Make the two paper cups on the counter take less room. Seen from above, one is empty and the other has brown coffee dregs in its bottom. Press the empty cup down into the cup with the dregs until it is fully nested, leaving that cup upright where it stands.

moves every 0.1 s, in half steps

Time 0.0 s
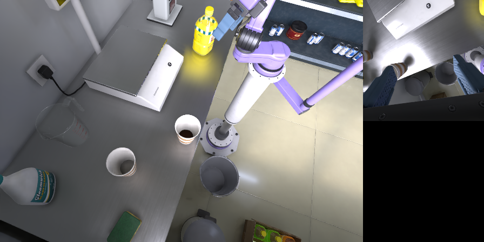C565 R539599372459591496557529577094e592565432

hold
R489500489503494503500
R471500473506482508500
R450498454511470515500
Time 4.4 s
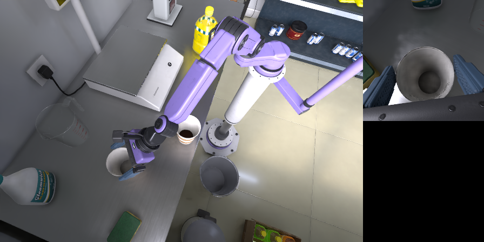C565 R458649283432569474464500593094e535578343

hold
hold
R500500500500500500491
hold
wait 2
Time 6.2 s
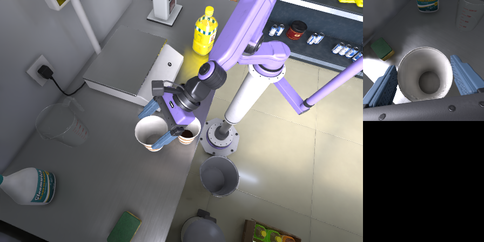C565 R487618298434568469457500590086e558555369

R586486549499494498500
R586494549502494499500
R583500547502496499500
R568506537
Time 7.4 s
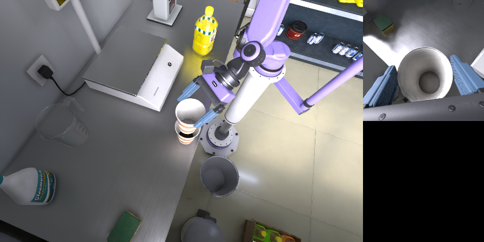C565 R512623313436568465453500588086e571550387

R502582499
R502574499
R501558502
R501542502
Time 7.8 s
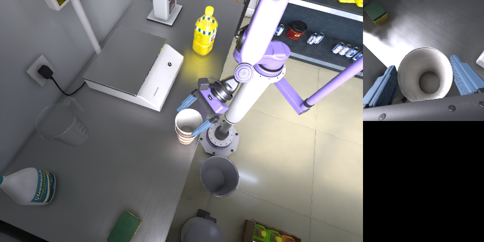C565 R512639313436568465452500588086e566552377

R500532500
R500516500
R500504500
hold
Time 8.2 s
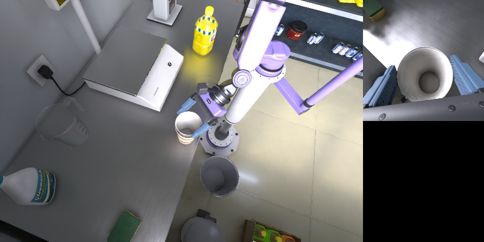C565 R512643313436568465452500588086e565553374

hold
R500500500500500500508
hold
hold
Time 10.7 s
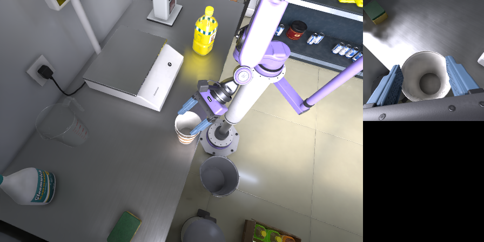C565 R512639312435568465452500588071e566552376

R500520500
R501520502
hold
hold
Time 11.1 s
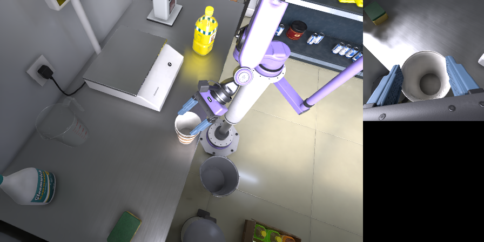C565 R512640312435567465452500588071e566552375

R501498502502500495523
R501474502
R505450502
R514438507
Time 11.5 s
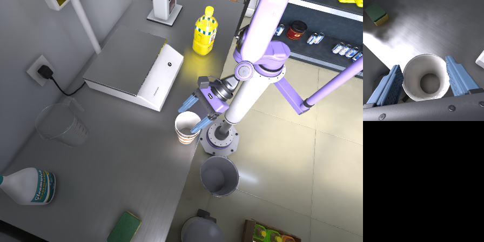C565 R512634313436569465453501588071e568551380

R528432514
R538430519
R539436520
R534446518
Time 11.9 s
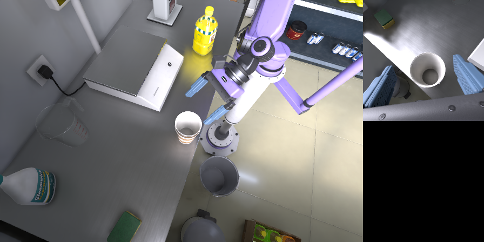C565 R520620317436569465452501588094e574551394

R522468510
hold
hold
hold
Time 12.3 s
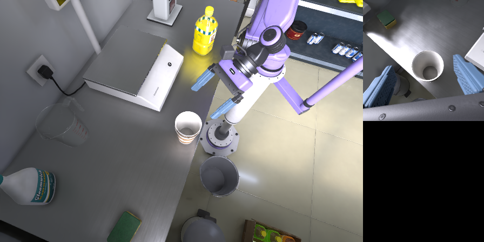C565 R522616318436569465452500588094e575551398

hold
hold
hold
hold
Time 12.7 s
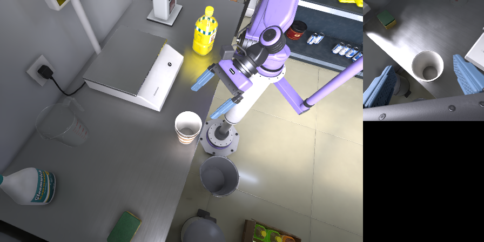C565 R522616318436569465453501588094e575551398

hold
hold
hold
hold
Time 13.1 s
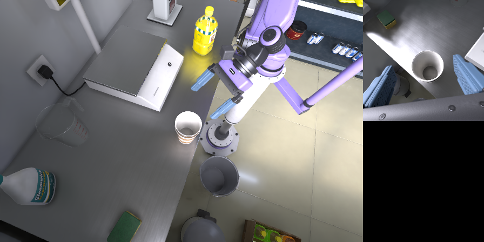C565 R522616318436569465453501588094e575551398

done
